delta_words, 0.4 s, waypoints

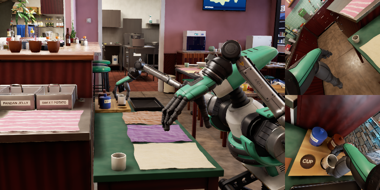R -118 370 1899, -1 100 -1, -97 0 23, 40, tips 15 17 124, 24 73 126, 6 71 125, -10 43 56, -22 42 51. L 124 237 855, -1 100 0, 99 1 13, 96, tips 15 12 123, 21 -106 124, 4 -106 125, -13 -107 122, -28 -104 102. Base. Camera 432, 0 18 98, 100 -2 0

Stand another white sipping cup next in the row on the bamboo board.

R left 1 down 10 near 1 close 15t501515497i499494499m500492497r500500500l500500500 L right 0 B500500500
